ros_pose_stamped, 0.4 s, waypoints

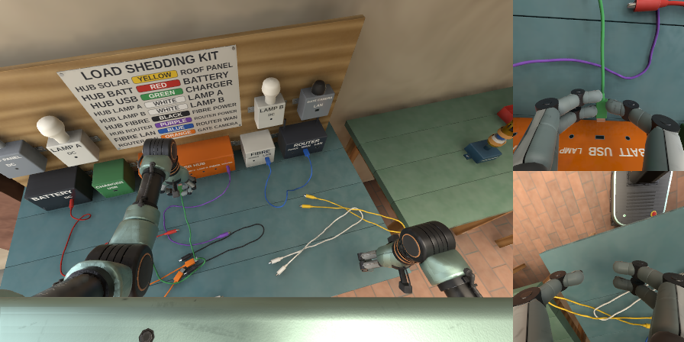R 266 -339 78, 0 0 -100, 0 100 0, 37, tips 0 -27 130, 12 26 131, -12 26 131. L 514 255 35, -1 0 -100, -25 97 0, 6, tips 0 18 130, 12 -3 133, -12 -8 133. Base. Head 0 58. Camera 121 -1 817, 52 0 -85, 0 -100 0
right_pose: {position: {x: 0.2661, y: -0.3387, z: 0.0778}, orientation: {x: -0.002, y: 1.000, z: 0.002, w: 0.001}}
right_gripper: {position: 0.0366}
right_thumb: {thumb_x: 0.0000, thumb_y: -0.0275, thumb_z: 0.1295}
right_index: {index_x: 0.0115, index_y: 0.0261, index_z: 0.1305}
right_middle: {middle_x: -0.0115, middle_y: 0.0264, middle_z: 0.1306}
left_pose: {position: {x: 0.5138, y: 0.2547, z: 0.0353}, orientation: {x: 0.125, y: -0.992, z: -0.001, w: 0.007}}
left_gripper: {position: 0.0065}
left_thumb: {thumb_x: 0.0000, thumb_y: 0.0177, thumb_z: 0.1296}
left_index: {index_x: 0.0115, index_y: -0.0034, index_z: 0.1328}
left_middle: {middle_x: -0.0115, middle_y: -0.0084, middle_z: 0.1333}
base: {forward: 0.0000, left: 0.0000, turn_left: 0.000}
head: {pan: 0.001, tilt: 1.020}

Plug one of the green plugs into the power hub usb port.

right_pose: {position: {x: 0.2662, y: -0.3387, z: 0.0777}, orientation: {x: -0.002, y: 1.000, z: 0.001, w: 0.002}}
right_gripper: {position: 0.0363}
right_thumb: {thumb_x: 0.0000, thumb_y: -0.0273, thumb_z: 0.1295}
right_index: {index_x: 0.0115, index_y: 0.0260, index_z: 0.1306}
right_middle: {middle_x: -0.0115, middle_y: 0.0269, middle_z: 0.1305}
left_pose: {position: {x: 0.5227, y: 0.2584, z: 0.0357}, orientation: {x: 0.130, y: -0.991, z: -0.017, w: 0.007}}
left_gripper: {position: 0.0000}
left_thumb: {thumb_x: 0.0000, thumb_y: -0.0042, thumb_z: 0.1150}
left_index: {index_x: 0.0115, index_y: 0.0156, index_z: 0.1179}
left_middle: {middle_x: -0.0115, middle_y: 0.0133, middle_z: 0.1185}
base: {forward: 0.0000, left: 0.0002, turn_left: 0.000}
head: {pan: -0.001, tilt: 1.018}
